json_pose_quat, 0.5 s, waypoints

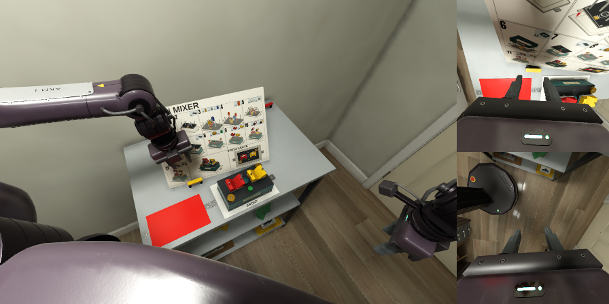R 343 -301 192, 0 0 -100, 90 -44 0, 50. L 421 277 155, 14 -7 -99, 65 -75 15, 44. Base. Head 17 53. Camera 125 22 692, 57 18 -80, 30 -95 0
{"right": {"position": [0.343, -0.301, 0.192], "rotation": [0.001, -0.849, -0.529, 0.000], "gripper": 0.050}, "left": {"position": [0.421, 0.277, 0.155], "rotation": [0.057, 0.933, 0.350, 0.055], "gripper": 0.044}, "base": [0.000, 0.000, 0.000], "head": [0.303, 0.929]}

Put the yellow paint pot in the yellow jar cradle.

{"left": {"position": [0.394, 0.367, 0.156], "rotation": [0.120, 0.793, 0.593, 0.072]}}
